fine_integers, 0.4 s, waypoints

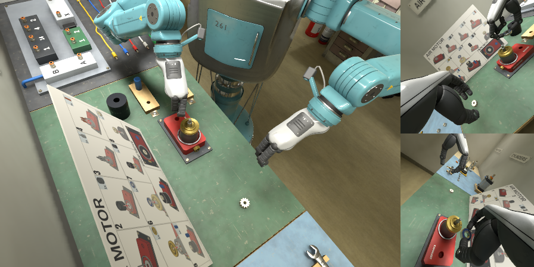R 523 -16 124, -1 -1 -100, 82 57 -1, 13, tips 18 27 107, 18 65 108, 6 45 63. L 556 247 143, 1 0 -100, -83 55 0, 34, tips 15 -22 125, 24 -71 126, 6 -72 125. Base. Camera 879 171 621, -52 -17 -84, -42 91 8
52331,-1586,12389,-14624,-27801,193,1288,1762,2709,10700,1798,6493,10824,624,4499,6269,55604,24698,14315,-14849,27626,-32,3433,1496,-2219,12454,2388,-7138,12552,622,-7166,12520,0,0,0

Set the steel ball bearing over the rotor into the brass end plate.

53794,2545,11494,-14613,-27801,45,0,1762,3809,10200,1998,5393,10224,627,4502,6260,55604,24683,14316,-14847,27630,-47,3441,1489,-2309,12451,2391,-7130,12554,625,-7158,12523,12,8,1
